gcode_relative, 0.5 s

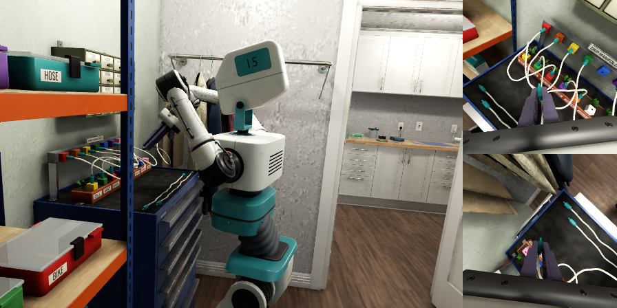R 560 -253 205, 33 -22 -92, -73 55 -40, 11. L 469 45 201, 49 43 -76, 85 -43 31, 11. Base. Camera -364 1088 427, 39 -90 -18, -91 -41 6

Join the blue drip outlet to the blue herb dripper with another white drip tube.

T1 G91 G1 X62.1 Y47.9 Z7.2 A20.9 B-9.5 C-20.5 S0.0
T2 G91 G1 X96.2 Y-42.9 Z8.6 A-2.9 B-9.6 C-22.4 S0.0
